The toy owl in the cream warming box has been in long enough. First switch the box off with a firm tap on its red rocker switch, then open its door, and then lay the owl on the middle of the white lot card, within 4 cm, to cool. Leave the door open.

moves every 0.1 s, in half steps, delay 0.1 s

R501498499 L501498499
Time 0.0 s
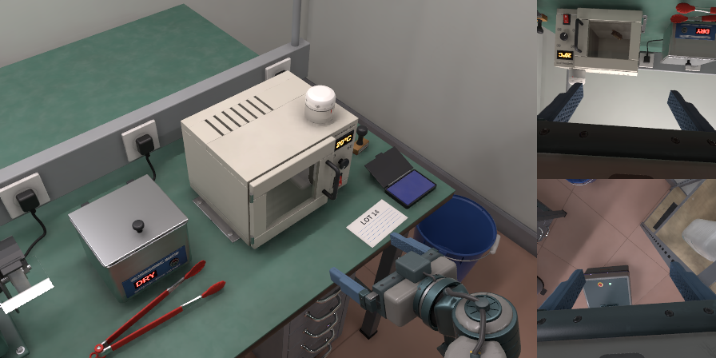C545 R729645441500600500600500491110e721624357 L541661370449539577417500445110e531627246

R501502499 L501502499
R501514499e501514501 L501514499e501518501
R500530497e500532500 L500530497e501534501
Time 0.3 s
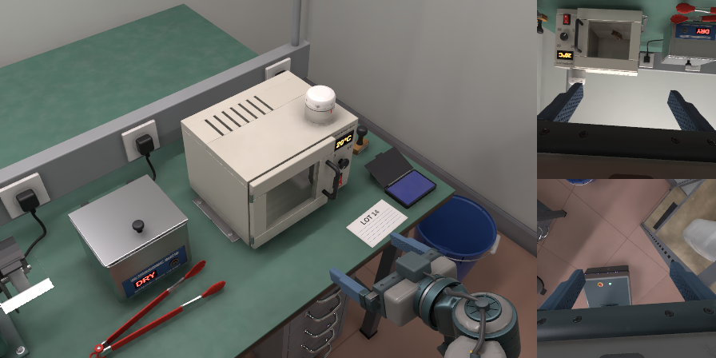C545 R729645441500600500600500491110e721624358 L541661370449539577417500445110e531627246

R501550496e500548500 L500548497e504550499
R500558497e500552497 L500558497e510558496
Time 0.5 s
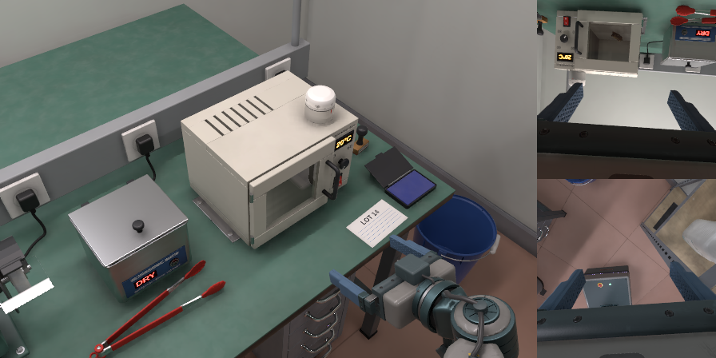C545 R729647441500600500600500491110e721626357 L541663370449539577417500445110e531630246

R501556499e501552499 L501556499e510558499
R501550499e500550500 L503550497e504556499
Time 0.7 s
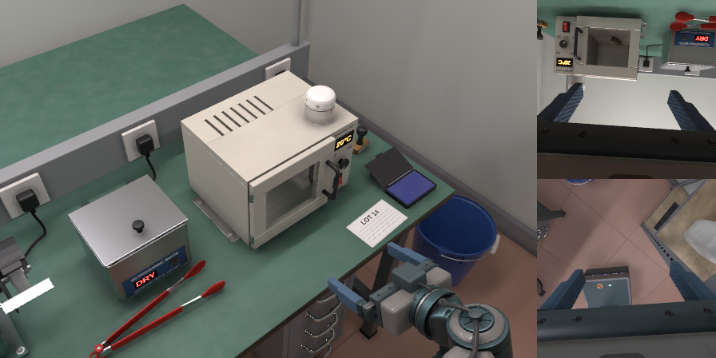C545 R729653441500600500600500491110e721630357 L541669370449539577417500445110e532634246

R503548497e501550501 L503548497e501554501
R503548497e501550501 L503548497e501554501
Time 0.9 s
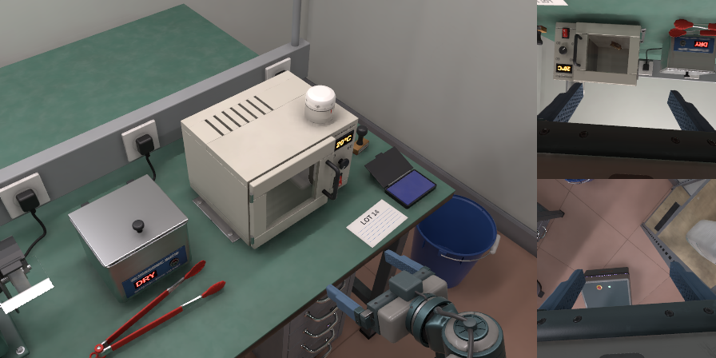C545 R729658441500600500600500491110e721635357 L541674370449539577417500445110e532639246

R501548496e501550501 L501548499e500554503
R500548497e499550501 L501546499e500552503
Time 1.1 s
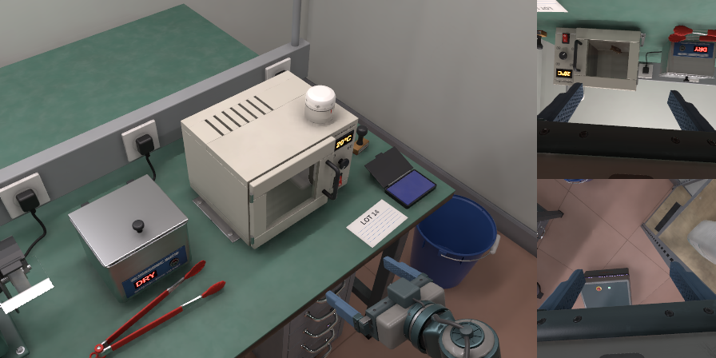C545 R729662441500600500600500491110e721639357 L541678370449539577417500445110e532643246

R500544497e500548503 L500544497e497550503
R501534499e500544506 L500534497e489544505
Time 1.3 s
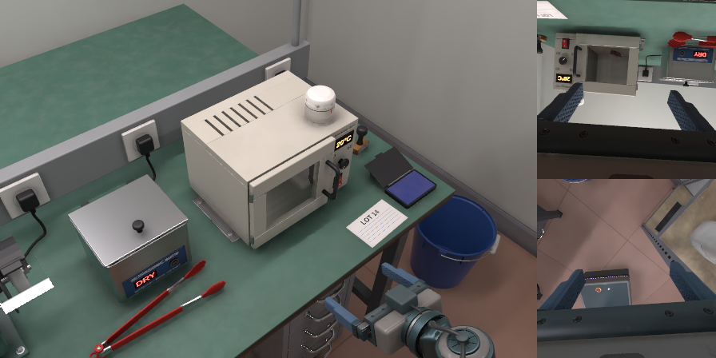C545 R729666441500600500600500491110e721644357 L541682370449539577417500445110e532648246

R501518499 Le489528505
L501504499
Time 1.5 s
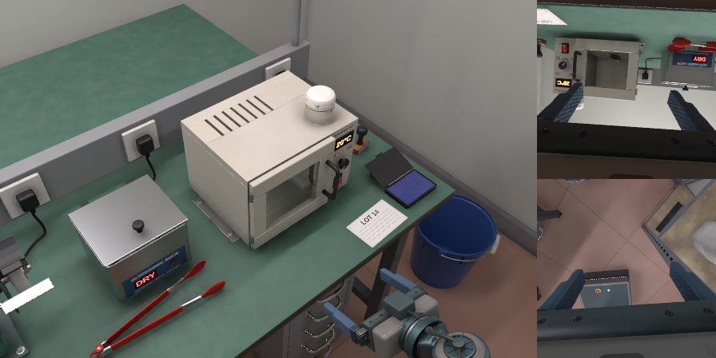C545 R729670441500600500600500491110e721648357 L541686370449539577417500445110e532652246

hold
hold
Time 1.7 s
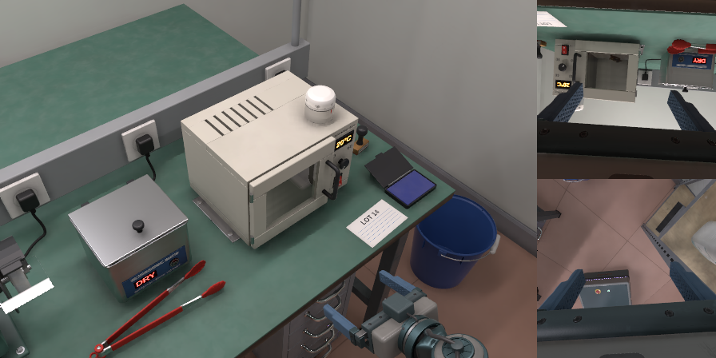C545 R729671441500600500600500491110e721650358 L541687370449539577417500445110e530653247

hold
hold
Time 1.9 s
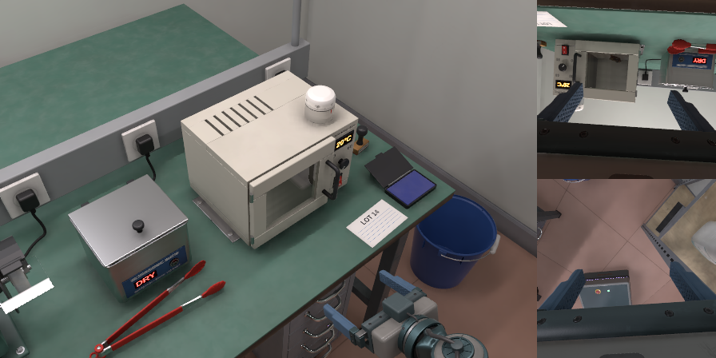C545 R729671441500600500600500491110e721650358 L541687370449539577417500445110e531653247

L501502507504494490488
L502508520510486479475
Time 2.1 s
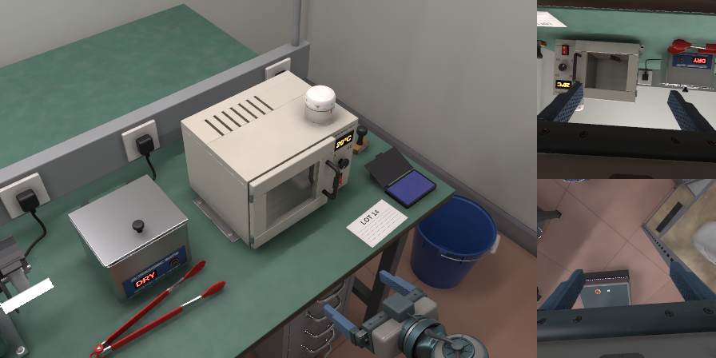C545 R729671441500600500600500491110e721650358 L541687370449539577417500445110e531653247

L506516541522474459500
L510522560529462444463
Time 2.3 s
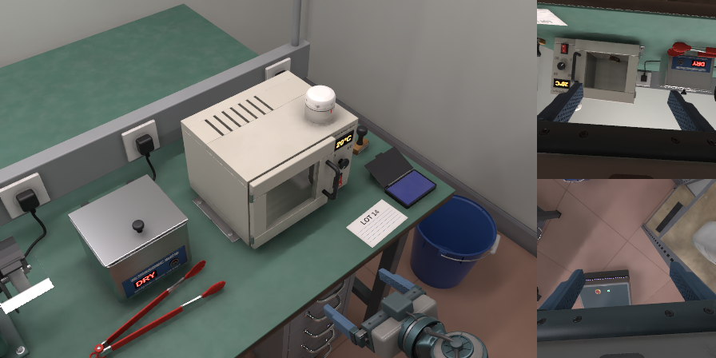C545 R729671441500600500600500491110e721650358 L541688371449540576419505442110e532655248

L514526572537454431500
L515530579538450427476
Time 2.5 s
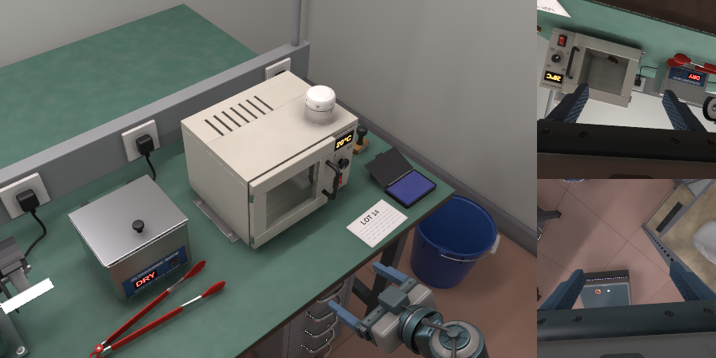C545 R729671441500600500600500491110e721650358 L542690376447541574427522436085e537661251

L518530582538448427500
L520530584538446427488
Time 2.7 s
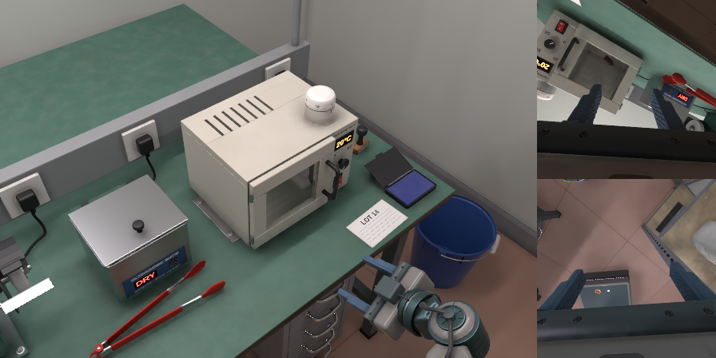C545 R729671441500600500600500491110e721650358 L543692383446545571444544430061e543669258

L521530582538444427500
L524530582538444430488
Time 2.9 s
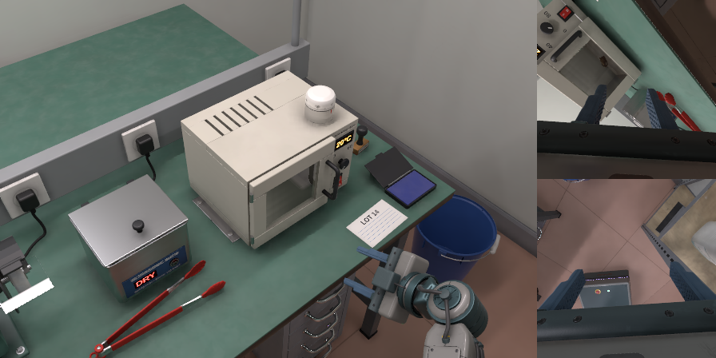C545 R729671441500600500600500491110e721650358 L544695390445549568467562429049e550675266

L525528581537442431500
L527526583538442433488
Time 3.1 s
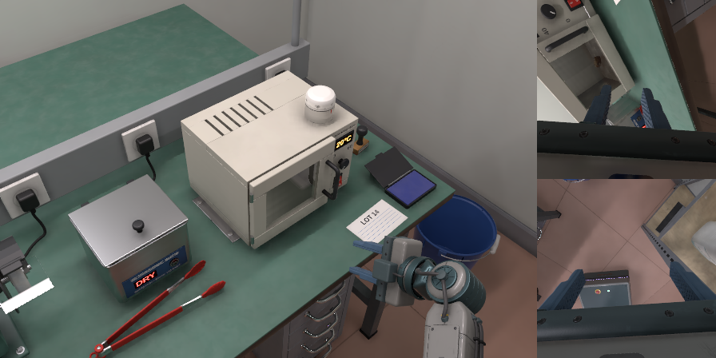C545 R729671441500600500600500491110e721650357 L546698398444553564494574433037e556679275

L527526583537438434500
L528526581535438436487
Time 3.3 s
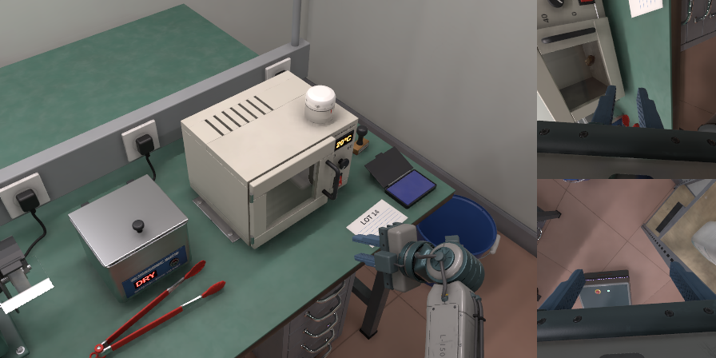C545 R729671441500600500600500491110e721650357 L548701405445557560521580443025e562682284

L528524581535436438500
L528522581535434438488
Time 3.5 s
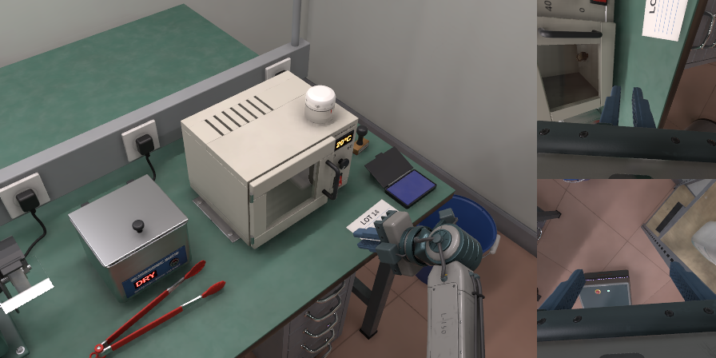C545 R729671441500600500600500491110e721650357 L550703412445562556546579458012e567684293

L525520584535432441500
L522520584535430441500
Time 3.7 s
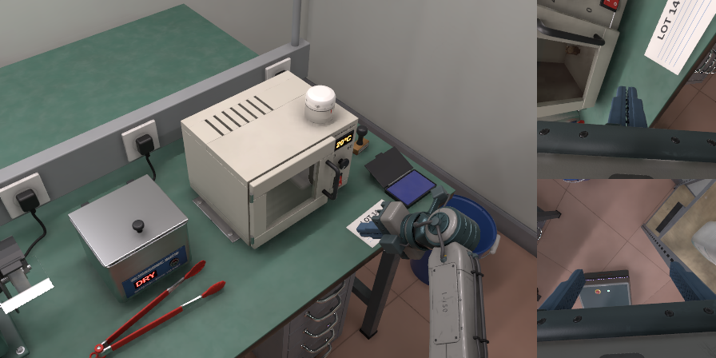C545 R729671441500600500600500491110e721650357 L553706420446566552566572477000e571684302

L520518584534428443500
L514516584534428445500
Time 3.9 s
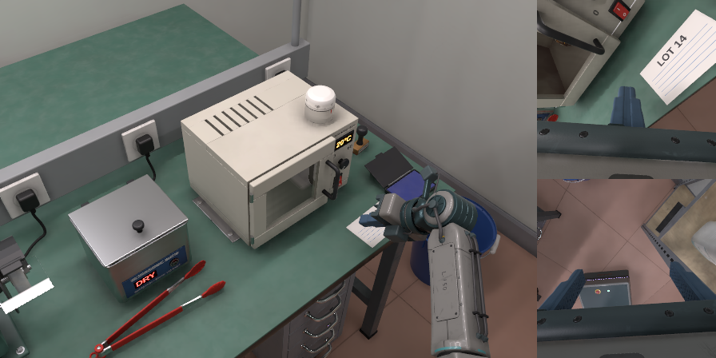C545 R729671441500600500600500491110e721650357 L555708427448570548580560500000e575684311

L506514584532428447500
L497512581531430451500
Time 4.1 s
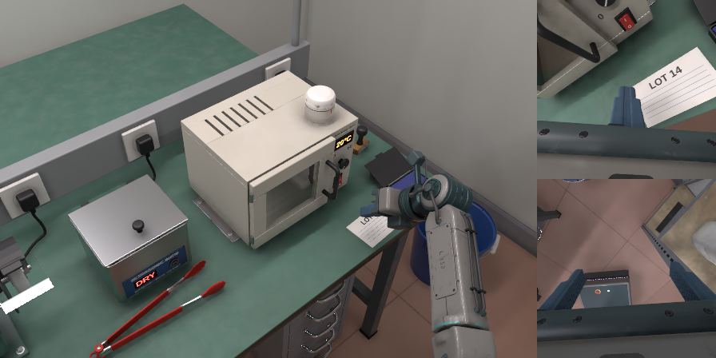C545 R729671441500600500600500491110e721650357 L556710435449574544586545524000e577681321

L492506563525442459500
L491502545517458472500
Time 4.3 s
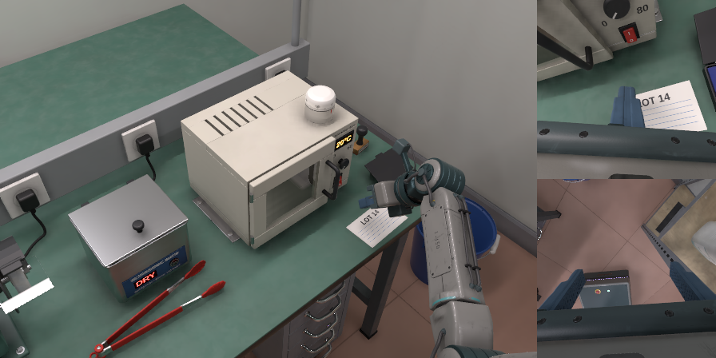C545 R729671441500600500600500491110e721650357 L556711442452578541584529545000e578678329

L494500523510476485500
hold
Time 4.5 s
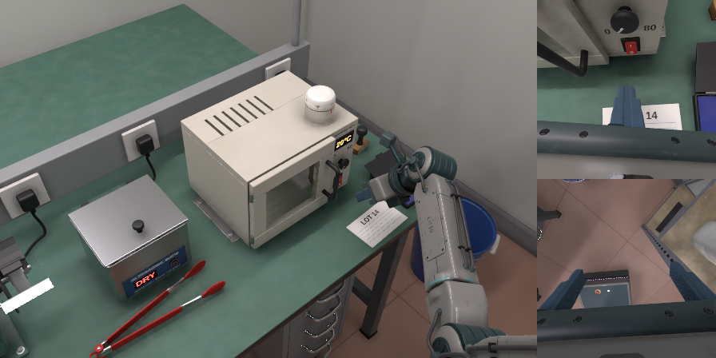C545 R729671441500600500600500491110e721650357 L555712447454580538579517559000e578676335

hold
hold
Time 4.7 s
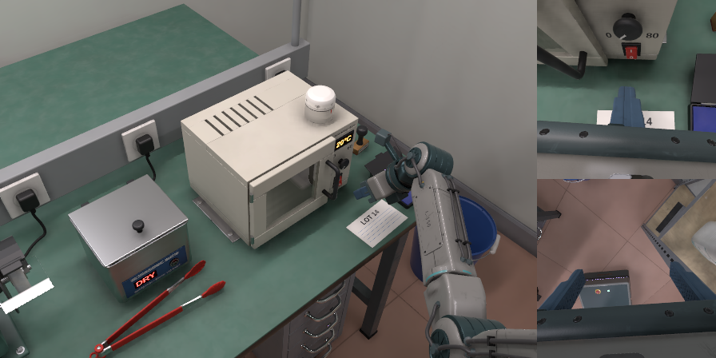C545 R729671441500600500600500491110e721650357 L555712448454580538576514563000e578675337

hold
hold
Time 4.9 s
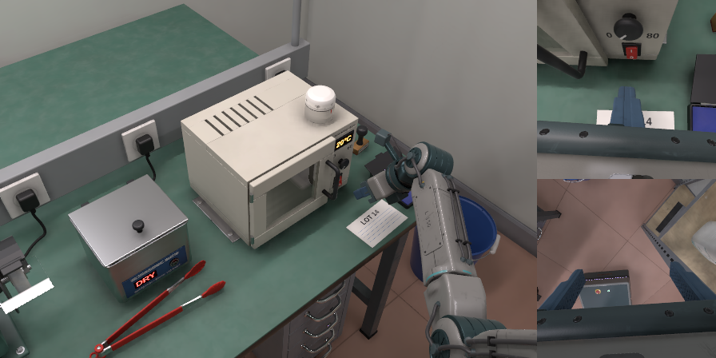C545 R729671441500600500600500491110e721650357 L555712448454580538576514563000e578675337

hold
L500496497
L500494497
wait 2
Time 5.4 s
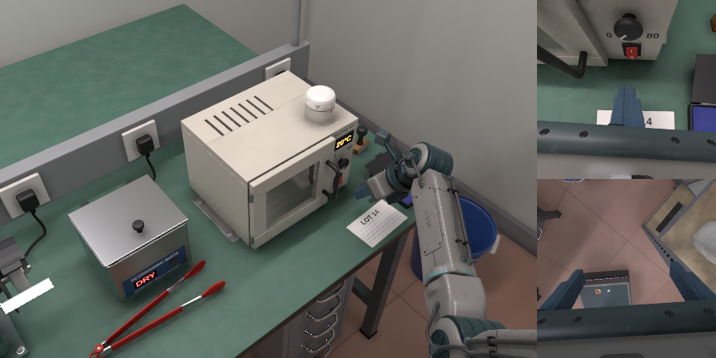C545 R729671441500600500600500491110e721650357 L555712448454580538576514563000e578675337

L500496497
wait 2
L496504504
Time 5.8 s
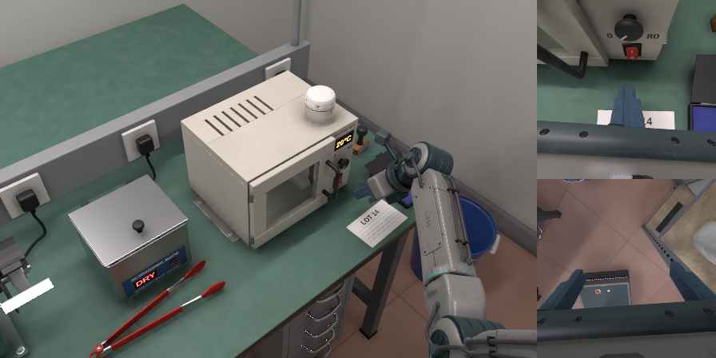C545 R729671441500600500600500491110e721650357 L555712448454580538576514563000e578675337

L488512514
L477522531
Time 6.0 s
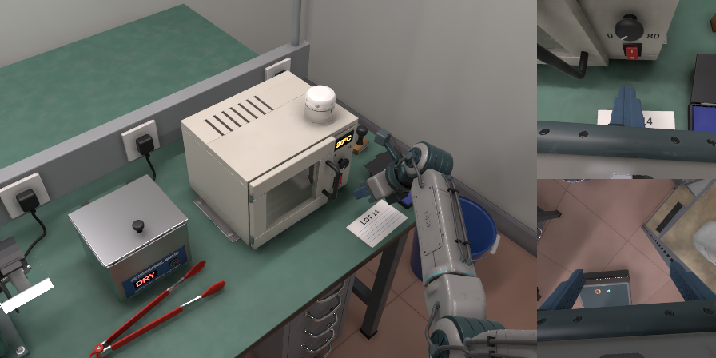C545 R729671441500600500600500491110e721650357 L555712448454580538576514563000e577675337

L470526540
L467520543501500499500
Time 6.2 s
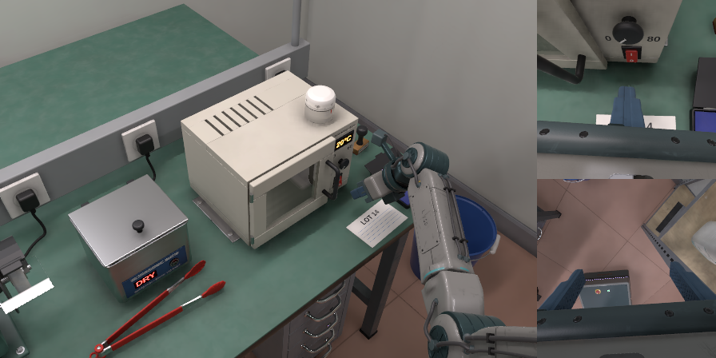C545 R729671441500600500600500491110e721650357 L553714450454580538576514563000e577674339

L470510538
L475500529
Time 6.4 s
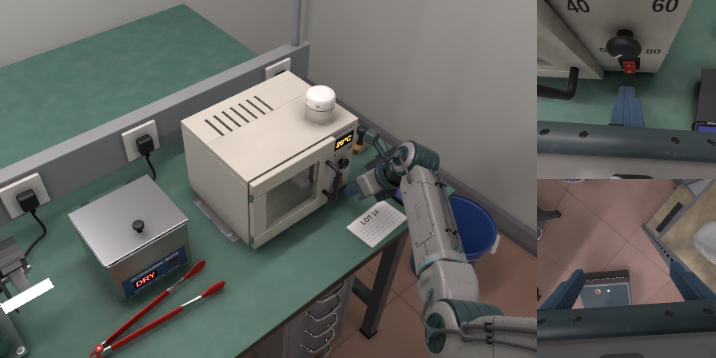C545 R729671441500600500600500491110e721650357 L550716454454580538576514563000e576671343

L481496521
L488496511
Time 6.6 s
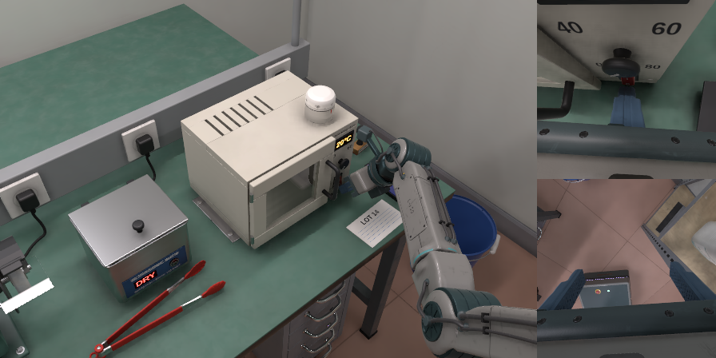C545 R729671441500600500600500491110e721650357 L547717458455581538576513563000e575669346

L493494507
hold
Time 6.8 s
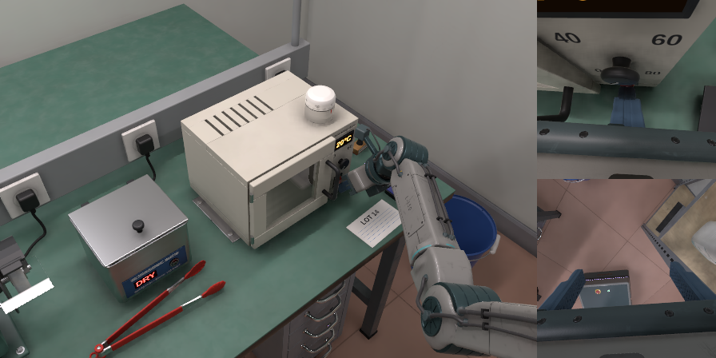C545 R729671441500600500600500491110e721650357 L547717458455581538576513563000e575668347

hold
L503490494503500500514
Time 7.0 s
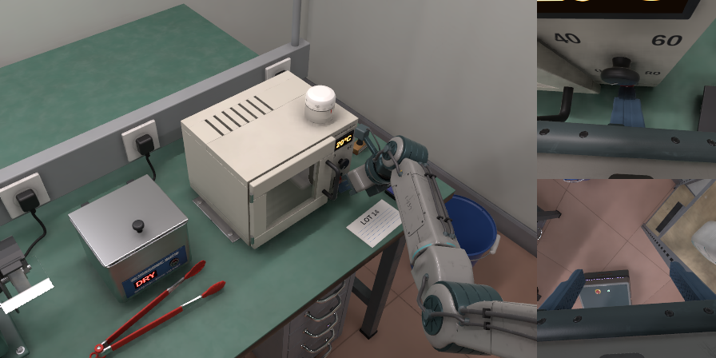C545 R730671441500600500600500491110e721650357 L547717458455581537576513563000e575668347

R499498499 L515484480506498500524
L533474454509496497500
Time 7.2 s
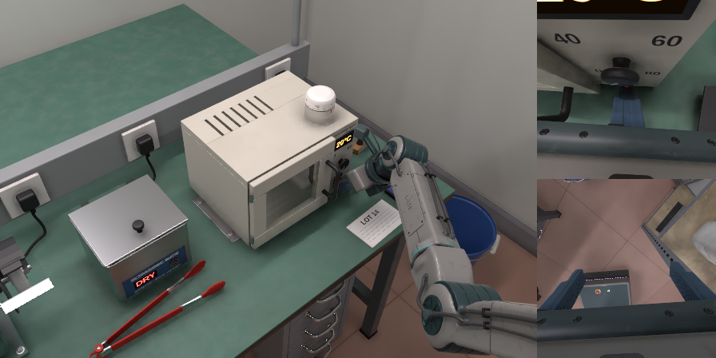C545 R729671441500600500600500491110e721650357 L547717458455581537576513563000e575668347

L547466427509494495533
R503496494 L534454414509492492500
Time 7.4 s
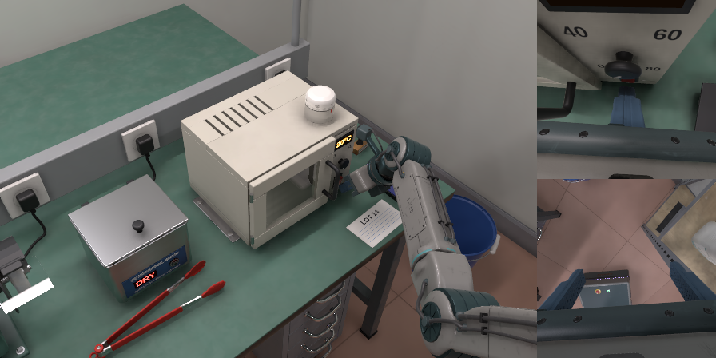C545 R729671442500600500600500491110e721650357 L549716456455581539576511564001e575670343

L511444417509490492514
L480440430509492492500
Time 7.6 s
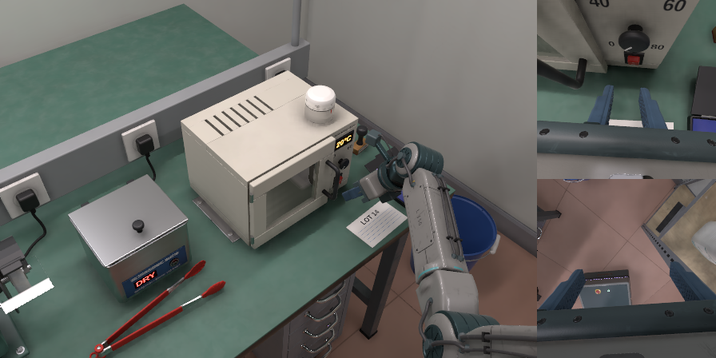C545 R729671441500600500600500491110e721650357 L553712449456581540575508566033e575675336

L456442448507492493500
L440456478506494494500
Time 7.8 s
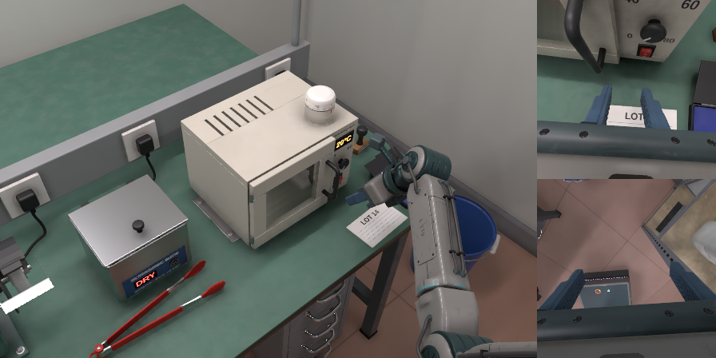C545 R729671441500600500600500491110e721650357 L552707442457580541573504568037e572677330

L436470503504496496500
L444486520
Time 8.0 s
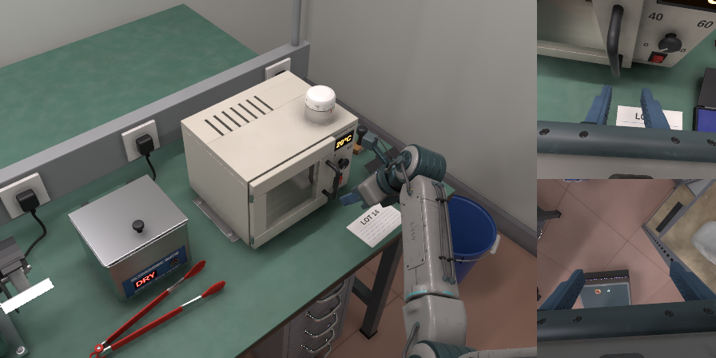C545 R729671441500600500600500491110e721650357 L547703439458580542572501570037e566676327

L458494526
L477498519
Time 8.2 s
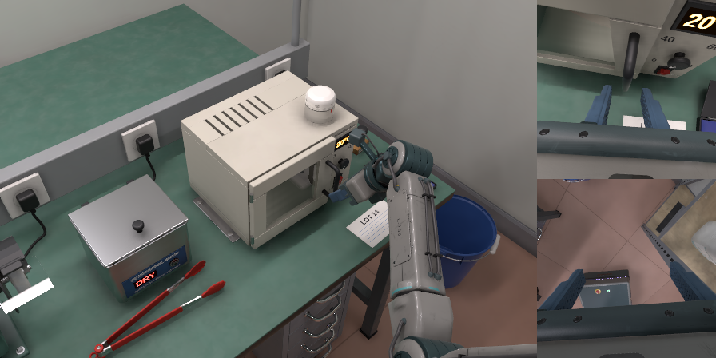C545 R729671441500600500600500491110e721650357 L542702441458580542571500570037e561674328

L490496510
hold
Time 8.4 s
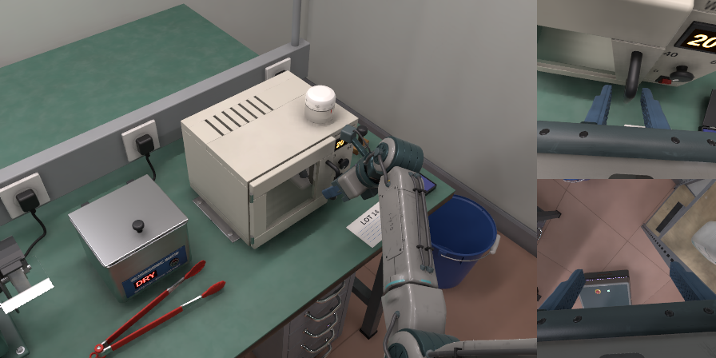C545 R729671441500600500600500491110e721650357 L539702443458581542571500570037e560673330

L500496497500500500463
hold
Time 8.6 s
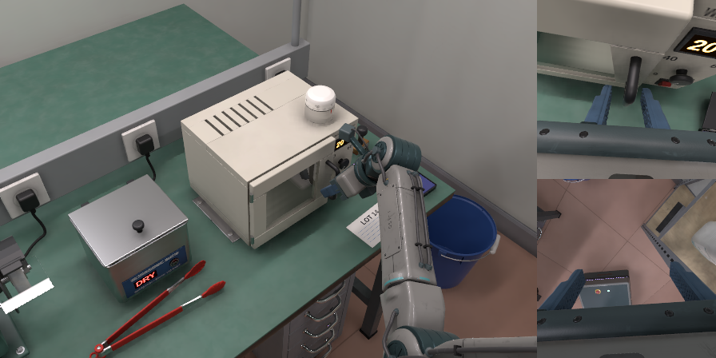C545 R729671441500600500600500491110e721650357 L539702444458581542571500570037e560673331

hold
hold
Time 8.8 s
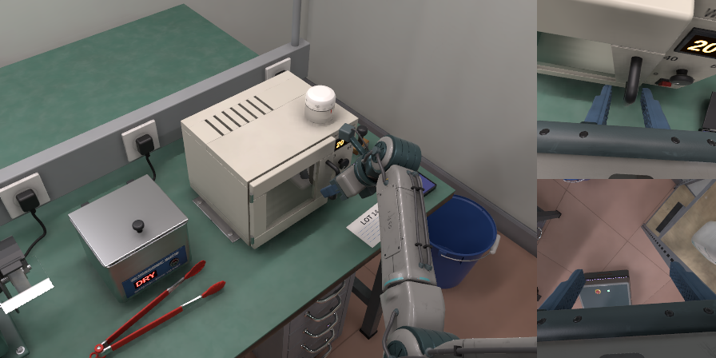C545 R729671441500600500600500491110e721650357 L539702443458581542571500570037e560672331

hold
L500496497
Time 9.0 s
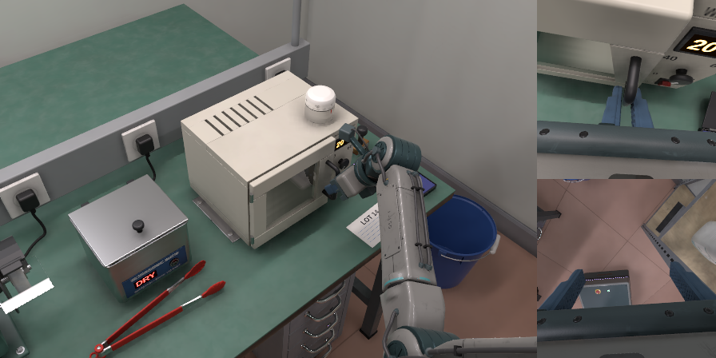C545 R729671441500600500600500491110e721650357 L539702444458581542571500570010e560673331

hold
hold
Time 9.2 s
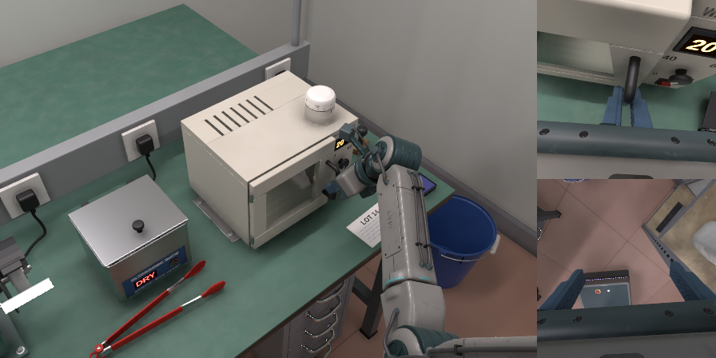C545 R729671441500600500600500491110e721650357 L539702444458581542571500570010e560672331

hold
L506496486500502500500
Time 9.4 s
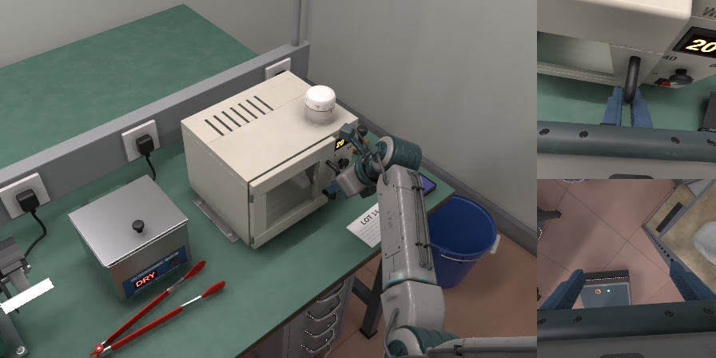C545 R729671441500600500600500491110e721650357 L539702444458581542571500570010e560673331

L513494473500506500500
L524494447500510500500
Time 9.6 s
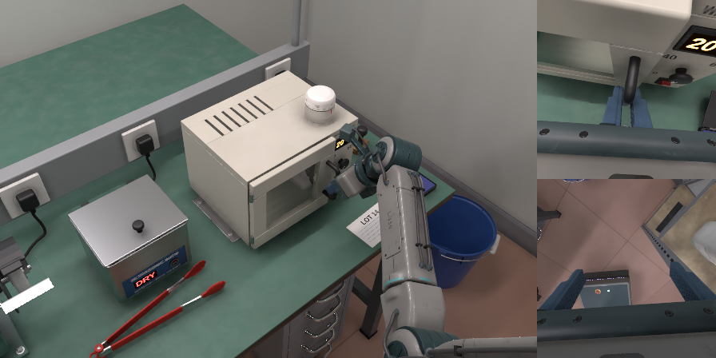C545 R729671441500600500600500491110e721650357 L539702443459581542572500570010e560673331

L533494421500514500500
L532494397500516500500
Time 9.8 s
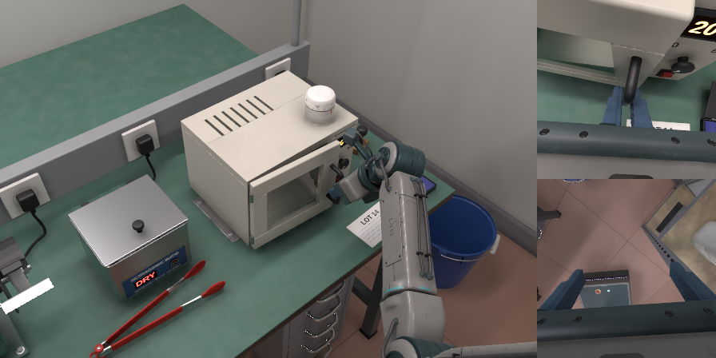C545 R729671442500600500600500491110e721650357 L541702439460581544574500567010e559674327

L525494382500516500500
L511496373501514499500
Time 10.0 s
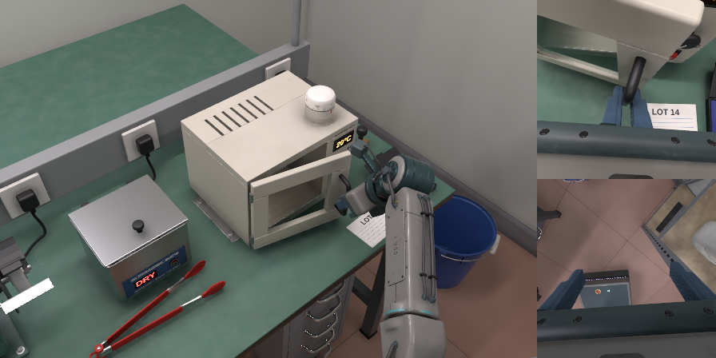C545 R729671441500600500600500491110e721650357 L544702430463581546578500563010e557676319

L500496370501510499500
L483496370501506499500
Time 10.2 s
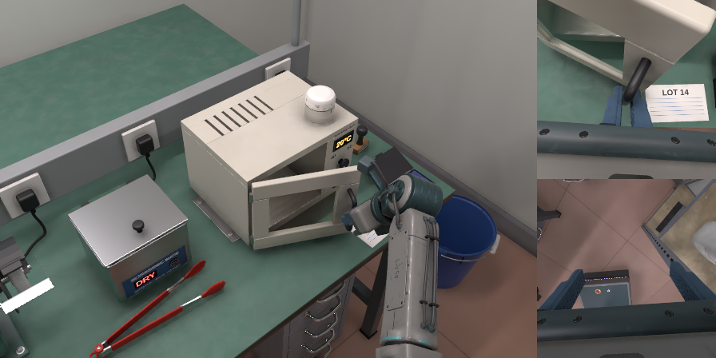C545 R729671441500600500600500491110e721650357 L546702419465580548581501559010e552677308

L470496374
L454496378
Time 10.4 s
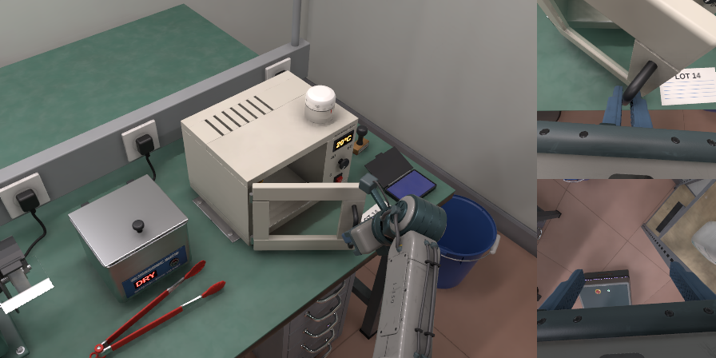C545 R729671441500600500600500491110e721650357 L544702408465580549582501557010e545675297

L441496382
L427496390501496499500
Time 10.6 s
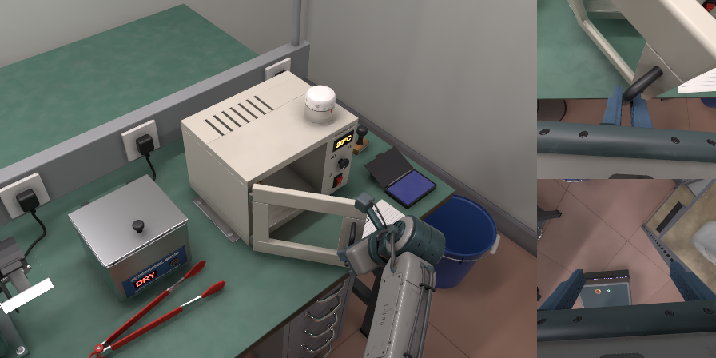C545 R729671441500600500600500491110e721650357 L540702398465580549582501557009e535669287

L420496400501496499500
L415496415501494499500
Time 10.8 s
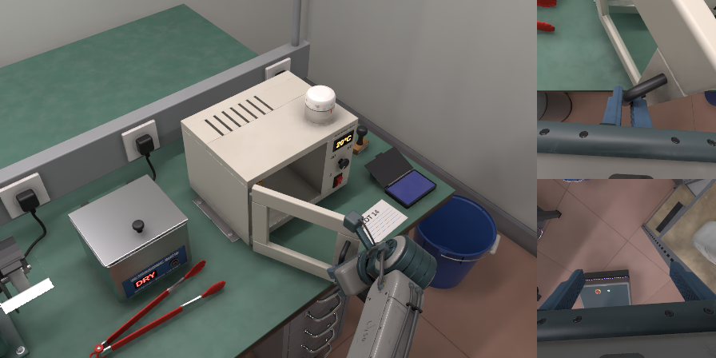C545 R729671441500600500600500491110e721650357 L534702388465580549582501557010e522657279

L418496429
L436496451
